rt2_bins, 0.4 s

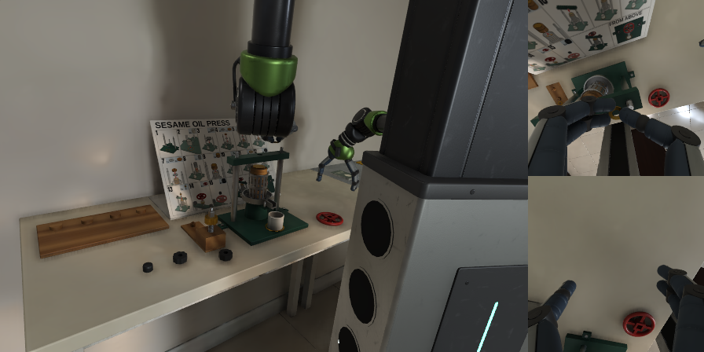R 579 -146 896, 0 0 -100, -65 -76 0, 113, tips 0 -66 146, 12 65 147, -12 65 147. L 481 116 1053, -1 1 -100, 9 -100 -1, 7, tips 0 12 129, 12 -9 129, -12 -13 131. Base. Camera -403 313 1242, 93 -18 -31, -17 -98 8

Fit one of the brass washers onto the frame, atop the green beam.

0 128 128 128 128 128 128 25 128 128 128 128 128 128 128 128 128 129 120 125 128 127 128 255 128 128 128 128 128 128 128 128 128 128 128 128
